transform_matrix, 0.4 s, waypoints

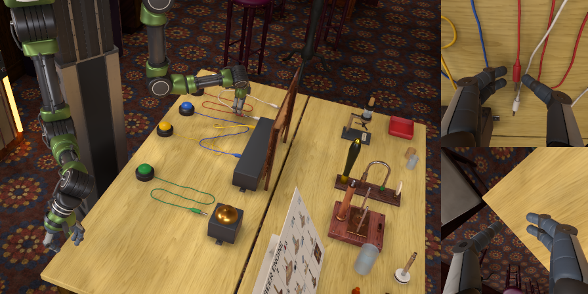R 502 -398 122, 0 0 -100, 0 100 0, 40, tips 0 -29 145, 12 28 147, -12 28 147. L 192 593 41, 0 0 -100, -48 88 0, 24, tips 0 20 145, 12 -20 146, -12 -21 146. Base. Camera 1408 -619 1277, -56 51 -65, 63 77 7
right matrix: -1.000 0.002 0.004 0.502 0.002 1.000 0.000 -0.398 -0.004 0.000 -1.000 0.122; gripper: 0.040; thumb: 0.000 -0.029 0.145; index: 0.012 0.028 0.147; middle: -0.012 0.028 0.147
left matrix: -0.876 -0.483 0.001 0.192 -0.483 0.876 -0.001 0.593 -0.001 -0.001 -1.000 0.041; gripper: 0.024; thumb: 0.000 0.020 0.145; index: 0.012 -0.020 0.146; middle: -0.012 -0.021 0.146
base: 0.000 0.000 0.000

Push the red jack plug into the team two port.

right matrix: -1.000 0.009 0.007 0.502 0.009 1.000 0.003 -0.399 -0.007 0.004 -1.000 0.122; gripper: 0.039; index: 0.012 0.028 0.146; middle: -0.012 0.028 0.146
left matrix: -0.882 -0.471 -0.003 0.191 -0.471 0.882 -0.001 0.595 0.003 0.000 -1.000 0.015; gripper: 0.020; thumb: 0.000 0.020 0.146; index: 0.012 -0.019 0.147; middle: -0.012 -0.019 0.147
